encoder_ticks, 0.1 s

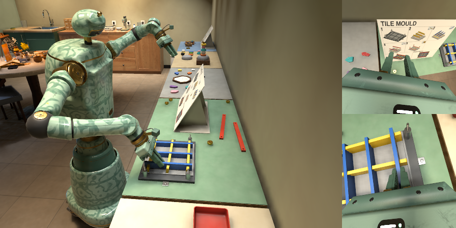R joints 30 78 -36 113 -144 59 23, 511 -427 46, 58 0 -81, 0 -100 0, 9. L joints 131 66 -94 123 -118 87 17, 505 253 335, 62 -19 -76, -30 -95 -1, 30. Torso joints 281. Base. Camera 641 -1182 652, -10 89 -45, 99 10 -2
2385,2935,1642,3328,409,2720,2311,9,3536,2804,978,3448,705,3036,2240,30,281,0,0,2048

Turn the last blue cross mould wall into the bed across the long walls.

2391,2923,1640,3317,404,2721,2303,0,3535,2803,977,3445,705,3035,2239,30,281,0,0,2048
